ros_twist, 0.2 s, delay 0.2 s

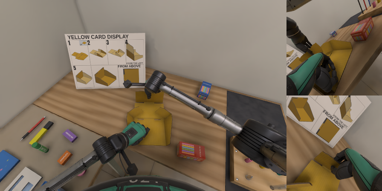R 498 -29 65, -5 -1 -100, 100 -1 -5, 0, tips 16 45 121, 21 58 124, 4 59 124, -13 58 122, -28 74 109. L 310 3 2, 19 -20 -96, -69 67 -28, 0, tips 18 -39 106, 19 -56 108, 7 -43 74, -9 -40 66, -22 -39 60. Base. Head 0 49. Camera 93 0 575, 63 0 -78, 0 -100 0

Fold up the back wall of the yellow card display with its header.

right_twist: {linear: {x: -0.086, y: 0.003, z: 0.103}, angular: {x: 0.00, y: -0.40, z: 0.00}}
right_gripper: {position: 0.000}
right_thumb: {thumb_x: 0.000, thumb_y: 0.000, thumb_z: 0.000}
right_index: {index_x: 0.000, index_y: -0.005, index_z: -0.004}
right_middle: {middle_x: 0.000, middle_y: 0.000, middle_z: 0.000}
right_ring: {ring_x: 0.000, ring_y: 0.000, ring_z: 0.000}
right_little: {little_x: 0.003, little_y: -0.005, little_z: 0.000}
left_twist: {linear: {x: 0.000, y: 0.000, z: 0.000}, angular: {x: 0.00, y: 0.00, z: 0.00}}
left_gripper: {position: 0.000}
left_thumb: {thumb_x: 0.000, thumb_y: 0.000, thumb_z: 0.000}
left_index: {index_x: 0.000, index_y: 0.000, index_z: 0.000}
left_middle: {middle_x: 0.000, middle_y: 0.000, middle_z: 0.000}
left_ring: {ring_x: 0.000, ring_y: 0.000, ring_z: 0.000}
left_little: {little_x: 0.000, little_y: 0.000, little_z: 0.000}
cmd_vel: {linear: {x: 0.000, y: 0.000}, angular: {z: 0.00}}
head: {pan: 0.00, tilt: 0.00}
